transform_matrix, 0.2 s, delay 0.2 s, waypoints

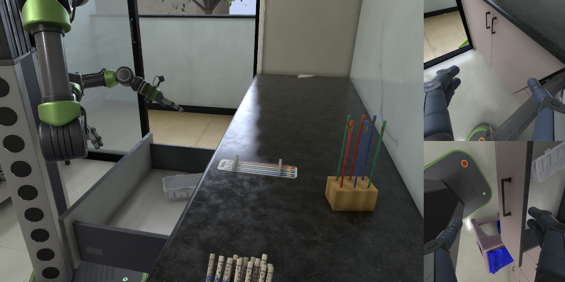R 72 -59 215, 31 -15 -94, 85 -41 34, 114, tips 0 -66 146, 12 65 146, -12 66 147. L 419 218 253, 69 32 -64, 42 -91 0, 119, tips 0 68 146, 12 -67 147, -12 -67 147. Base. Camera 299 -1199 727, 19 89 -42, 98 -21 -1
right matrix: 0.436 0.846 0.307 0.072 0.900 -0.410 -0.149 -0.059 -0.001 0.341 -0.940 0.215; gripper: 0.114; thumb: 0.000 -0.066 0.146; index: 0.012 0.065 0.146; middle: -0.012 0.066 0.147
left matrix: 0.583 0.421 0.695 0.419 0.273 -0.907 0.321 0.218 0.765 0.002 -0.643 0.253; gripper: 0.119; thumb: 0.000 0.068 0.146; index: 0.012 -0.067 0.147; middle: -0.012 -0.067 0.147
base: 0.000 0.000 0.000

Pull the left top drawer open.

right matrix: 0.437 0.846 0.307 0.070 0.900 -0.409 -0.152 -0.060 -0.003 0.343 -0.939 0.215; gripper: 0.115
left matrix: 0.585 0.421 0.693 0.418 0.267 -0.907 0.326 0.218 0.766 -0.005 -0.643 0.254; thumb: 0.000 0.069 0.146; index: 0.012 -0.068 0.146; middle: -0.012 -0.068 0.146
base: 0.014 0.011 -0.081
